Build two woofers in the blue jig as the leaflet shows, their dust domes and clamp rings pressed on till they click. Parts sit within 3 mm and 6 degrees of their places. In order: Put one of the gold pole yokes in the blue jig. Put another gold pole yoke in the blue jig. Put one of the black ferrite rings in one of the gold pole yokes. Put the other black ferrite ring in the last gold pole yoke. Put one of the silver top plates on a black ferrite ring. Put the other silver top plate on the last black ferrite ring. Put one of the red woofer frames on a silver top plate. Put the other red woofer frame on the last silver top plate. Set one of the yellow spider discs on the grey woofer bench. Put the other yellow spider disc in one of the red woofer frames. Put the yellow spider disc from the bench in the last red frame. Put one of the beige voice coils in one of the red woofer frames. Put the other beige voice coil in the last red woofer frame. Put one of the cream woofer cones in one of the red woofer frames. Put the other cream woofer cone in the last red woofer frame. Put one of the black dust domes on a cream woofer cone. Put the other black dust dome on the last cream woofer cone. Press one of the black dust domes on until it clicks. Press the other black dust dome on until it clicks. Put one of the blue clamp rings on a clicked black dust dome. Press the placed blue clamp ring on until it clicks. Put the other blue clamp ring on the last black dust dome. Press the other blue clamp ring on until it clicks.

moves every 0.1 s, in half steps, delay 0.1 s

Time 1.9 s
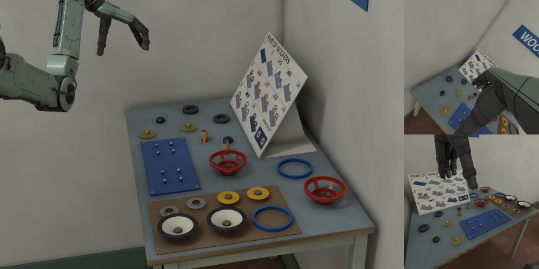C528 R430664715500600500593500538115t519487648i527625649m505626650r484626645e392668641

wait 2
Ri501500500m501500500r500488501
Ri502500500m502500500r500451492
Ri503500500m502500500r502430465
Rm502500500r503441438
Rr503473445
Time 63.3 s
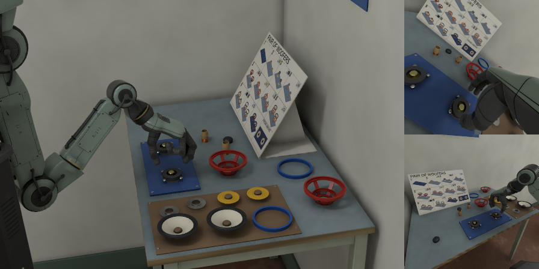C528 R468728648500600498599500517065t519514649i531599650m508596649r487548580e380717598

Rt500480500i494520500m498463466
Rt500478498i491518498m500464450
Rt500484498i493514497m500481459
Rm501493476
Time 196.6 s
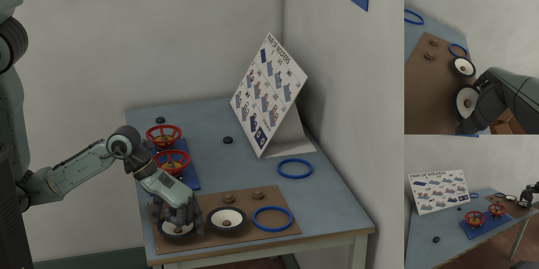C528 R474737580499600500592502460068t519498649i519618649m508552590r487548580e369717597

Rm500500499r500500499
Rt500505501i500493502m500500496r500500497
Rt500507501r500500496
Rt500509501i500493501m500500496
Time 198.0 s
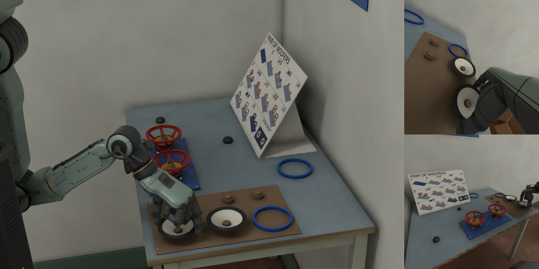C528 R474737580499600500592502460067t519498648i519616650m508553578r487550571e369717597

R499476502
R500454507
R498440521
R495450552500492500500
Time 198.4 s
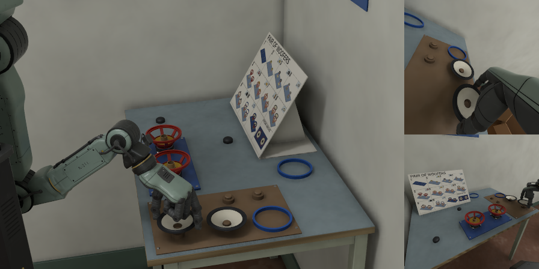C528 R474730581499600500592501460067t519498648i519616650m508554578r487550571e374718596

R492470581500484500500
R489480596500482500500
R489484600502484501500
R490486602502484501500
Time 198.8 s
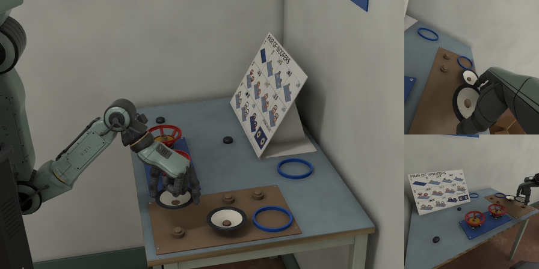C528 R472722601499600500596501471067t519498648i519616650m508554578r487550571e375718596

R492484600502482501500
R490484599502482501500
R489486600502482501500
R490484602502484501500
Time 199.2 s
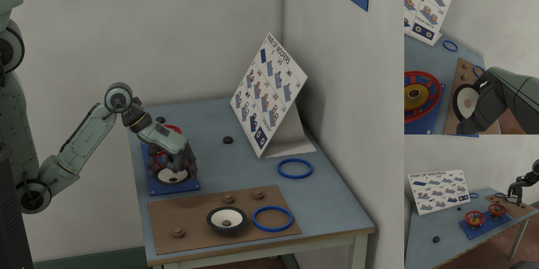C528 R470719621499600499598501482067t519498648i519616650m508554578r487550571e380718597

R492484600502484501500
R490486599502482501500
R490490592502484501500
R494506563502488501500
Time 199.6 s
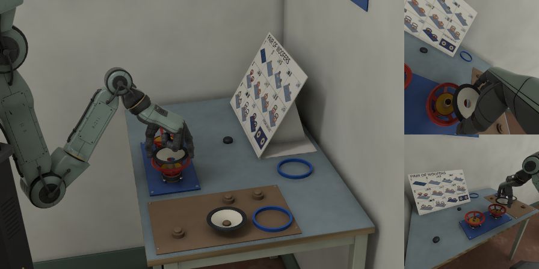C528 R467716645499600499600501496067t519499648i519616650m508554578r487550571e387717604

R496526531
R499528509
R500518500
R500508500
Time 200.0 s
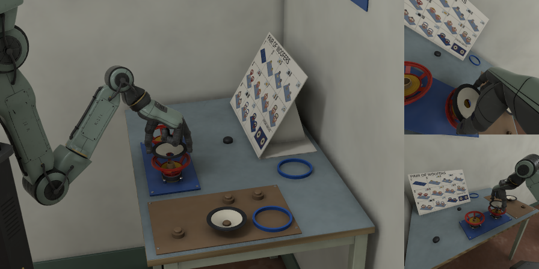C528 R467720649499600499600501498067t519499648i519616650m508554578r487550571e386717603

hold
hold
hold
hold
hold
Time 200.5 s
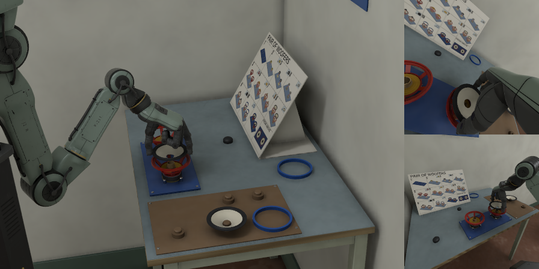C528 R467721649499600499600501498067t519499648i519616650m508554578r487550571e385717603

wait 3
R501510498
R501520498
R500520500
R498512499
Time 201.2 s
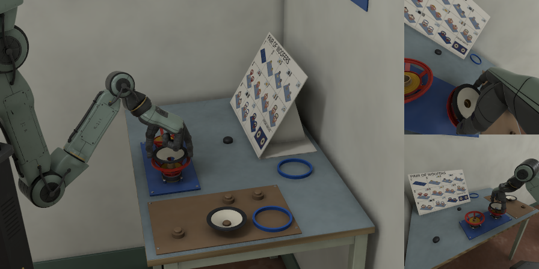C528 R467724649499600499600501498067t519499648i519616650m508554578r487550571e384717601

R500506500
hold
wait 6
R498500499
hold
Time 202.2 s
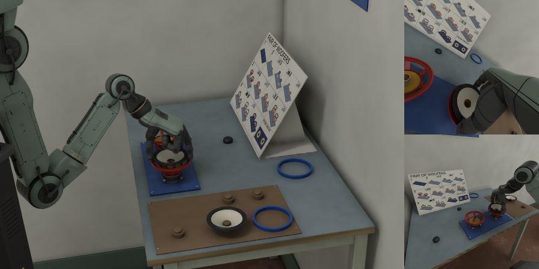C528 R467725648499600499600501498067t519499648i519616650m508554578r487550571e383717601

hold
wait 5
R502500501
hold
hold
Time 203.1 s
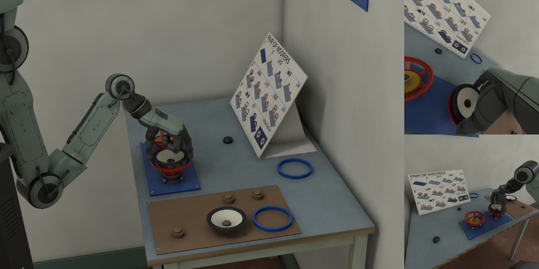C528 R467725649499600499600501498067t519499648i519616650m508554578r487550571e383717601

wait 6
Rt500504501i500497501
Rt500499500i500499500
Ri500501500
hold
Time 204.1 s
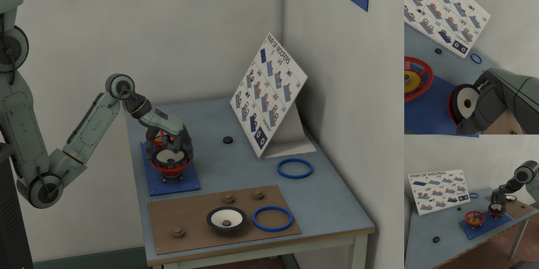C528 R467725649499600499600501498069t519497648i519617650m508554578r487550571e383717601

Rt500499500i500501500
Ri500501500
Rt500495500i500504500m500500501
Rt500492499i500508498m500499505r500499504
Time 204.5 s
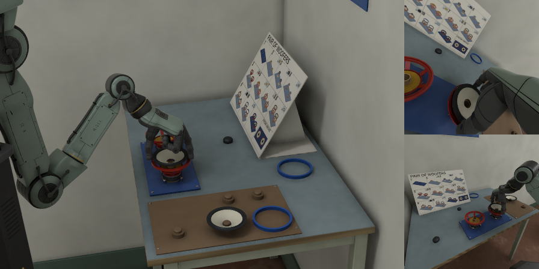C528 R467725649499600499600501498073t519495648i519620649m508554579r487550571e383717601

Rt501492499i501507498m500500507r500499506
Ri501502499m500500507r500499506
Rt500498500m500500506r500499505
Ri500503499
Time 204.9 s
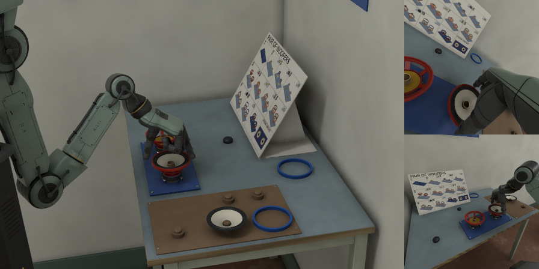C528 R467725649499600499600501498082t520486647i520621650m508553588r487548578e383717601

Rr500500502
Rm500500501
hold
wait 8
R501478498
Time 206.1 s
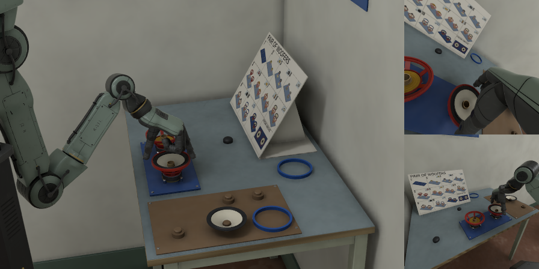C528 R467725649499600499600501498082t519487647i520623649m508553589r487549579e383717601

R504458493
R521462468500502500500
R539478437500506500500
R551494416500508500500
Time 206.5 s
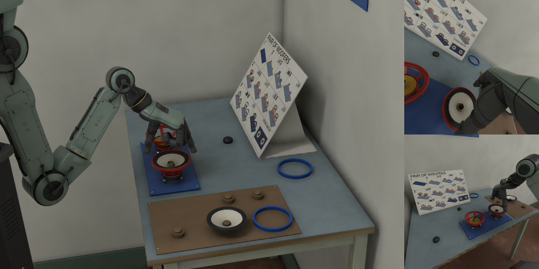C528 R472717641499600500600501496082t519487647i520623649m508553589r487549579e388717603

R555506409500508500500
R557512406500508500500
R559512407498508499500
R557512406498510499500
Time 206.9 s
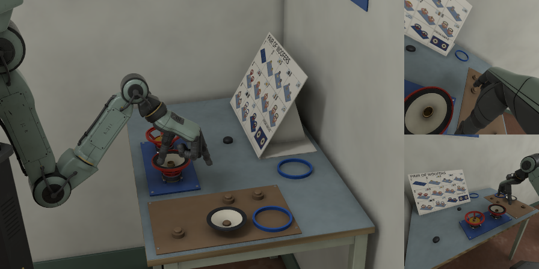C528 R483719623498600501600502491082t519487647i520623649m508553589r487549579e392716600

R557512406498510499500
R557514406498510499500
R559514407499508497500
R558514409499508497500
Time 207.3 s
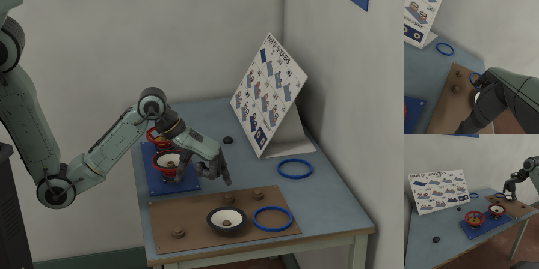C528 R495722603498600501599502484082t519487647i520623649m508553589r487549579e398715597

R555514414498508499500
R540524435498506499500
R523534462497504498500
R510530485
